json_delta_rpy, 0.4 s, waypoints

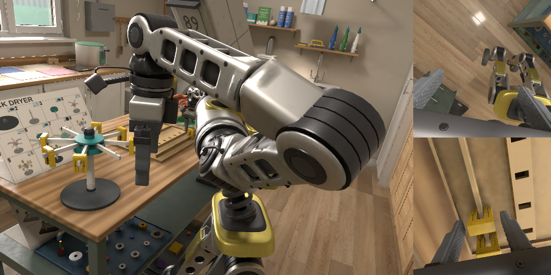R 103 -763 55, 0 0 -100, 87 -50 0, 52. L 199 276 387, 0 0 -100, 0 -100 0, 110. Base. Camera 141 748 631, -8 -93 -37, -99 4 11

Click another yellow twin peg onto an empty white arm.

{"right": {"position": {"x": -0.2, "y": 0.1, "z": 0.1}, "grip": 0.23}}
